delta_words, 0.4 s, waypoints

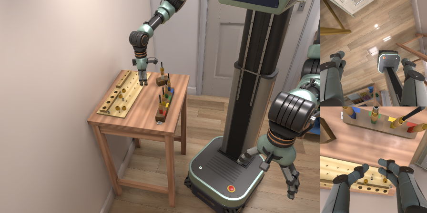R -128 708 1048, 0 100 -4, 1 -4 -100, 21, tips 0 -20 146, 12 18 147, -12 18 147. L 255 581 375, 0 100 0, -72 0 69, 126, tips 0 75 145, 12 -74 147, -12 -74 147. Base. Camera 850, -4 65 76, 100 6 0

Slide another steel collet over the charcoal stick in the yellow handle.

R left 83 down 50 away 8 tipnear 1 cw 29 close 1t500500499i500500500m500500500 L right 0 B500500500
